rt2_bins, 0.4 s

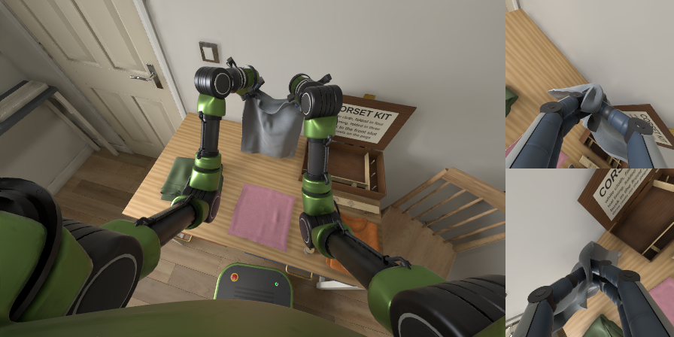R 679 -73 1216, 60 -8 -80, -67 -59 -45, 0, tips 0 -11 145, 12 4 147, -12 4 147. L 706 99 1216, 61 -9 -78, 44 -79 43, 0, tips 0 12 144, 12 -1 145, -12 -3 147. Base. Head 8 58. Camera 103 10 1669, 52 7 -85, 14 -99 0

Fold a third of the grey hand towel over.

0 134 127 168 126 110 128 255 128 128 128 128 128 128 128 128 128 134 128 167 120 113 135 255 128 128 128 128 128 128 128 128 128 128 128 128 128 128
